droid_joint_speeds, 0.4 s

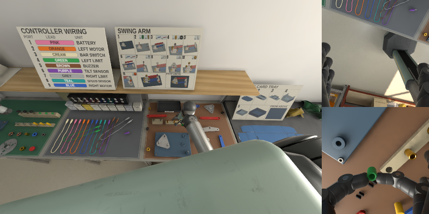R joints -6 4 -5 108 19 -101 -44, 421 -250 871, 1 0 -100, 87 50 1, 8, tips 0 -18 129, 23 78 145, 0 8 130, -23 78 145. L joints 9 139 5 117 -77 50 -148, 360 429 1379, 0 0 -100, 0 -100 0, 126, tips 0 76 145, 23 -74 147, 0 -74 147, -23 -74 147. Torso joints 899. Base. Head -13 56. Camera 122 -14 1614, 54 -13 -83, -22 -97 0

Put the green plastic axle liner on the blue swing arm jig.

[-0.63, 0.06, -0.07, 0.66, -0.03, -0.05, -0.41, 1.00, 0.000, 0.002, -0.003, 0.000, 0.000, 0.000, 0.000, -0.003, 0.000, 0.000, 0.000, 0.000, 0.00, 0.00, 0.00, -0.01, 0.00, 0.00, 0.00, 0.00, 0.000, 0.000, 0.000, 0.000, 0.000, 0.000, 0.000, 0.000, 0.000, 0.000, 0.000, 0.000, -0.001, 0.000, 0.000, 0.000, 0.00, 0.00]
